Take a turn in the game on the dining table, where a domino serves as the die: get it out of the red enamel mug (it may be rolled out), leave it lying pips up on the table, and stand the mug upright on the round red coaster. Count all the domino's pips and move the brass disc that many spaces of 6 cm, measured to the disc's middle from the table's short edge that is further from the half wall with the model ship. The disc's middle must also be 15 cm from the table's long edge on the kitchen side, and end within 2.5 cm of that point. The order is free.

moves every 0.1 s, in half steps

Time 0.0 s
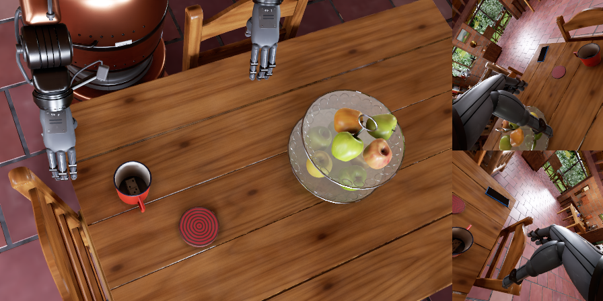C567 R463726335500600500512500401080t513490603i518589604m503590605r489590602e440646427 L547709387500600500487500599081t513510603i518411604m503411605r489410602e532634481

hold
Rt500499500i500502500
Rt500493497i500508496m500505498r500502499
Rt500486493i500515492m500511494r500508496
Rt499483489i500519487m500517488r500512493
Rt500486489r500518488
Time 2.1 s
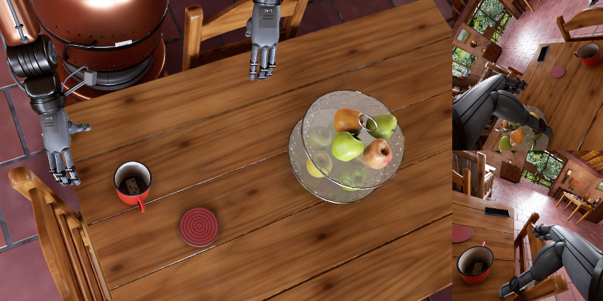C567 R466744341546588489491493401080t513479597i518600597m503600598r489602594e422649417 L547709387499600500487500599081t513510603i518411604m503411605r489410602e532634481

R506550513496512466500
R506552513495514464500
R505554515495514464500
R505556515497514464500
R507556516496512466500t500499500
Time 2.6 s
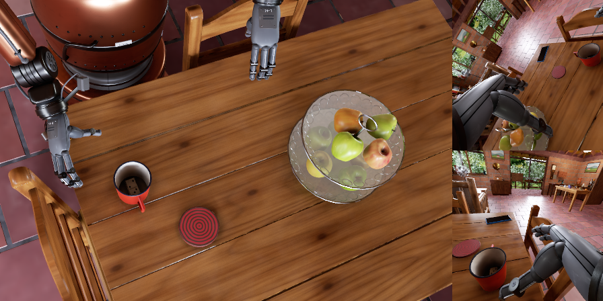C567 R469758344570569479476494403080t513478596i518602597m503602597r489602594e410664405 L547709387499600500487500599081t513510603i518411604m503411605r489410602e532634481

R507558516494514465500
R507558514494514465500
R506556513495512468500
R506550511497510471500
R504538510498508478500
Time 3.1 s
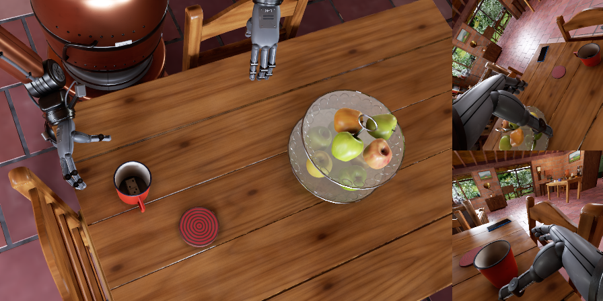C567 R471771347583545468464499407080t513477596i518602597m503602597r489602594e405686394 L547709387500600500487500599081t513510603i518411604m503411605r489410602e532634481

R503526508500506485500
R501514503498504493500
hold
hold
R500500500t500501500i500498501m500499501r500499501
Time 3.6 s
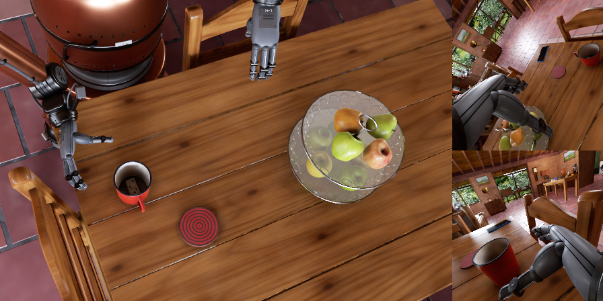C567 R471774347584541465462500408080t513477596i518602597m503602597r489602594e404692393 L547709387500600500487500599081t513510603i518411604m503411605r489410602e532634481

R510504497t500503501i500497501m500499500
R523508492t500507503i500495502m500498500
R541514484t500500501i500500501m500499501
R556520479i500502500
R561522477t500497499i500502499
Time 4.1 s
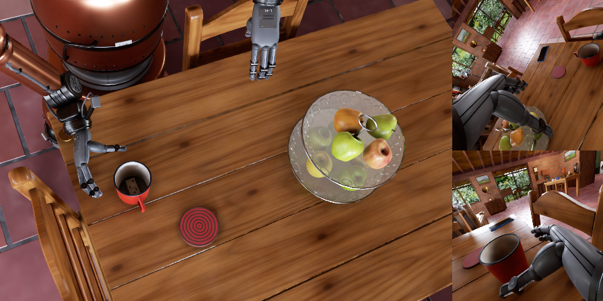C567 R481778343584541465462500407080t513479598i518600598m503601599r489602595e410697391 L547709387500600500487500599081t513510603i518411604m503411605r489410602e532634481

R558520478t500501501i500495503m500495504r500495503
R549514481t500505502i500496502m500499500
R538510485t500510504i500492503m500497500
R527504491t500503502i500498501m500498502
R515502495t500505502i500495502m500496502
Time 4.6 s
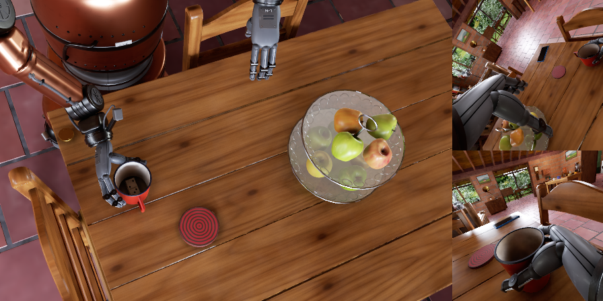C567 R492781339584541465462500407080t513485601i518594601m503597601r490597598e420703391 L547709387500600500487499599081t513510603i518411604m503411605r489410602e532634481

R506500496t501514504i500491503m500494502
Rt501518504i500489503m500493501r500494504
Rt500510502i500494502m500495501r500493504
Rt500487496i500493502m500498503r500495503
Rt500486496m500493503r500487501
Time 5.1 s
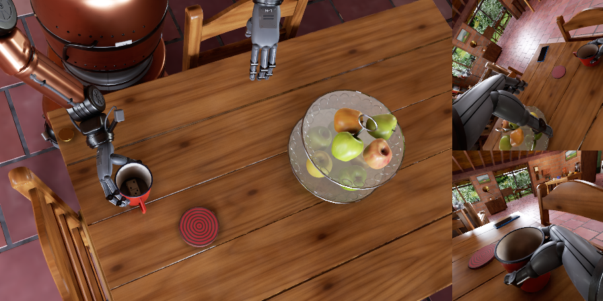C567 R492781339584541465462500407080t512490602i518584604m504590604r490590602e420703391 L547709387500600500487499599081t513510603i518411604m503411605r489410602e532634481

Ri500495501m500492502r500488500
Rm500489501r500489500
Rt500507503i500496501m500500501r500496500
Rt500519505i500490502m500499501
Rt500529505i500484501m500496500
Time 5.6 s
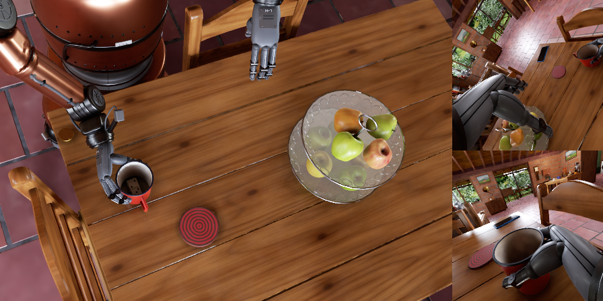C567 R492781339584541465462500407077t512491603i518580606m504582606r490578602e420703391 L547709387500600500487499599081t513510603i518411604m503411605r489410602e532634481

Rt501526503i499482501m500494500
Rt501526503i499474498m500488499r500495500
Rt501530503i499473498
Ri499475498m500490499r500495500
Ri500478498m500493499r500496500
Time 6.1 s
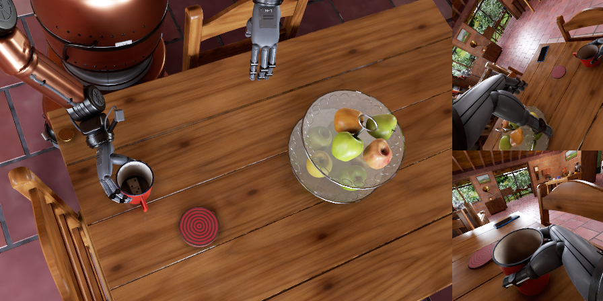C567 R492781339584541465462500407075t512490603i518577605m503579606r489576602e420703391 L547709387500600500487499599081t513510603i518411604m503411605r489410602e532634481

hold
R500498500
R501492503
R501484503
R496476505500500504500 L499498502
R493470508500502511500
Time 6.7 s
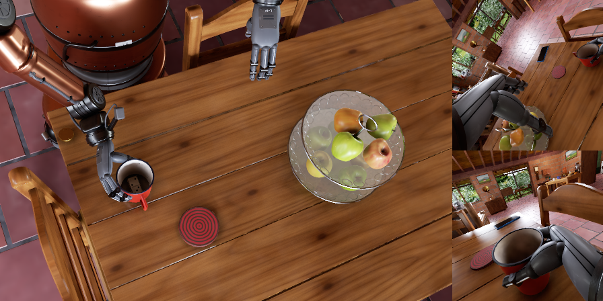C567 R492778339584542465462500407075t513490603i518577605m503579605r489576602e420700391 L547709387499600500487499599081t513510603i518411604m503411605r489410602e532634481

R489470513501504520500e517440511
R484472517502506527500
R481476520502506533500
R478482523503506536500
R478486523504508538500
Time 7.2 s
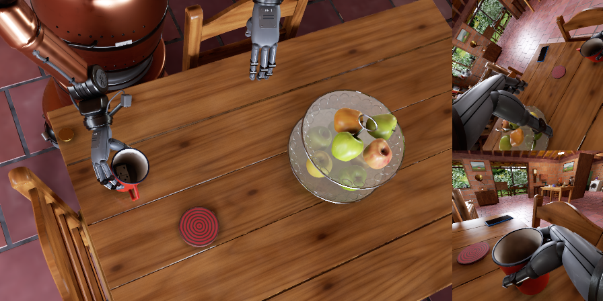C567 R487773344569562463459491409075t513490603i518577605m503579605r489576602e426684395 L547709387500600500487499599081t513510603i518411604m503411605r489410602e532634481

R480488522504508538500t500531504i499478499m500492500
R483488521504508538500
R481490520505508536500
R482492519507508537500
R484494519507508537500
